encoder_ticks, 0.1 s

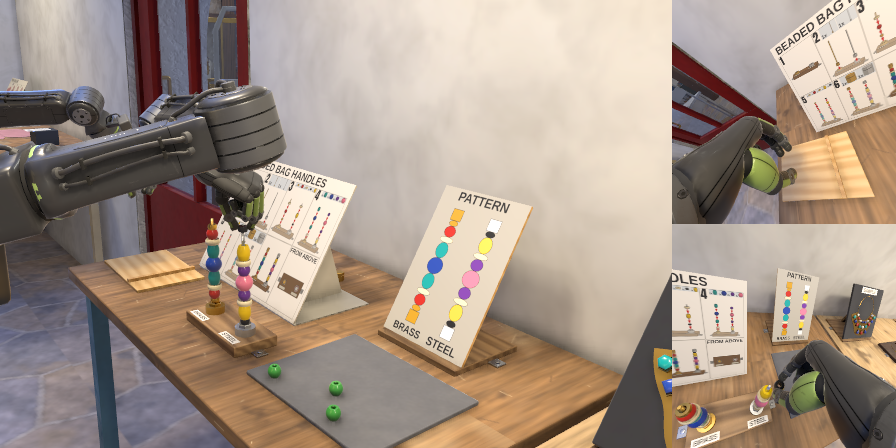R joints 109 37 -99 120 65 -93 131, 483 -123 237, 20 23 -95, 73 -68 -1, 4, tips 15 33 125, 16 60 126, 7 44 70, -10 41 63, -21 39 56. L joints 102 67 -96 108 65 -70 56, 522 331 208, 1 0 -100, -99 -17 -1, 25, tips 15 -27 125, 23 -67 125, 6 -66 126, -10 -40 66, -21 -39 60. Torso joints 382. Base. Camera -145 -1018 547, 66 70 -27, 73 -69 2
3287,2466,918,3415,2786,985,3538,4,15,33,125,16,60,126,7,44,70,-10,41,63,-21,39,56,3205,2814,951,3280,2793,1257,2681,25,15,-27,125,23,-67,125,6,-66,126,-10,-40,66,-21,-39,60,382,0,0,2048

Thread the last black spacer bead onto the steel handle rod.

3281,2448,919,3396,2784,986,3539,0,15,37,124,17,57,125,7,43,70,-10,41,63,-21,39,56,3205,2814,951,3280,2793,1257,2681,25,15,-27,125,23,-67,125,6,-67,125,-10,-40,66,-21,-39,59,382,0,0,2048
